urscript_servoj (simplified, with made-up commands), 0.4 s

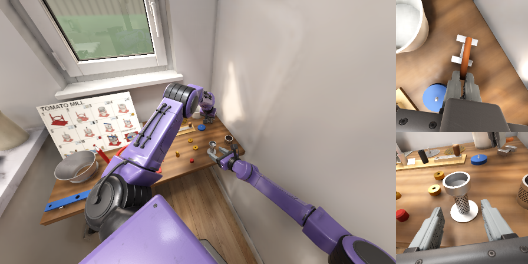R joints 73 -4 75 66 120 4 -43, 496 286 36, 20 90 -38, 98 -22 0, 60. L joints 115 17 -14 59 20 -40 4, 671 481 52, 35 12 -93, 36 -93 1, 9. Torso joints 685. Head 43 44. Camera 110 57 624, 52 49 -70, 69 -73 0
right: servoj([1.2790, -0.0724, 1.3007, 1.1595, 2.0987, 0.0740, -0.7579])
right: rq_move(92)
left: servoj([2.0078, 0.2928, -0.2360, 1.0230, 0.3463, -0.6911, 0.0776])
left: rq_move(229)
set_torso([0.685])
set_head([0.7564, 0.7762])

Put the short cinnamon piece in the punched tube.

right: servoj([1.2802, -0.0731, 1.2993, 1.1595, 2.0994, 0.0732, -0.7564])
left: servoj([1.9448, 0.3098, -0.1570, 0.7155, 0.6538, -1.7328, 0.8342])
left: rq_move(235)
set_head([0.7550, 0.7766])
